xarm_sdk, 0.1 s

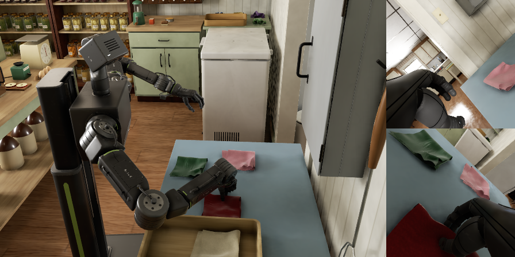R 490 -156 774, -1 -4 -100, 23 97 -4, 16, tips 13 26 104, 20 55 105, 5 55 105, -8 34 55, -18 33 49. L 407 319 927, 47 -16 -87, -82 28 -50, 34, tips 12 -16 104, 20 -62 106, 5 -63 105, -8 -34 55, -18 -33 50. Base. Camera 379 -1286 1675, 0 88 -47, 100 -2 -3
right.set_servo_cartesian([489.9, -155.6, 773.6, -177.5, -0.2, 166.5])
right.set_gripper_position(172)
right.move_thumb(13.1, 26.3, 103.7)
right.move_index(19.9, 55.4, 104.9)
right.move_middle(5.4, 55.0, 104.9)
right.move_ring(-8.3, 33.9, 54.9)
right.move_little(-17.8, 32.9, 49.4)
left.set_servo_cartesian([406.5, 319.0, 926.5, -150.0, -0.2, -108.9])
left.set_gripper_position(361)
left.move_thumb(12.1, -15.9, 104.5)
left.move_index(19.8, -62.5, 105.5)
left.move_middle(5.5, -62.9, 105.5)
left.move_ring(-8.3, -34.1, 54.9)
left.move_little(-18.3, -32.7, 49.8)
base.move(0.0, 0.0, 0.0)

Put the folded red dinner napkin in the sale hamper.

right.set_servo_cartesian([489.3, -157.6, 773.6, -177.5, -0.2, 166.5])
right.set_gripper_position(168)
right.move_thumb(12.8, 26.9, 103.6)
right.move_index(19.8, 54.2, 105.1)
right.move_middle(5.4, 53.4, 104.9)
right.move_ring(-8.3, 33.9, 55.4)
right.move_little(-17.8, 32.7, 50.1)
left.set_servo_cartesian([406.3, 319.1, 926.6, -150.0, -0.2, -108.9])
left.set_gripper_position(364)
left.move_thumb(12.2, -15.6, 104.5)
left.move_index(19.8, -63.0, 105.5)
left.move_middle(5.5, -62.9, 105.4)
left.move_ring(-8.3, -34.2, 54.7)
left.move_little(-17.4, -32.2, 49.9)
base.move(0.0, -0.1, 0.0)
